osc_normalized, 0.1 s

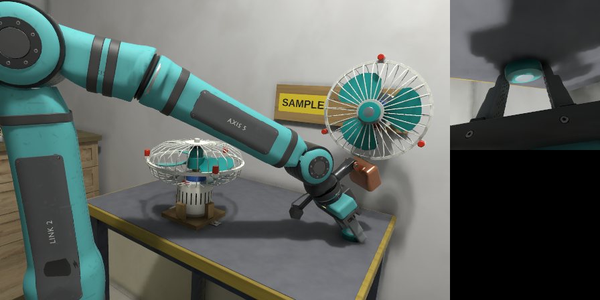R 519 -361 868, 50 -40 -77, 62 78 0, 46. Camera -216 -491 1185, 80 56 -20, 58 -81 6

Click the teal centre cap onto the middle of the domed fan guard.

[-0.011, 0.009, 0.051, 0.006, -0.012, 0.014, 0.33]
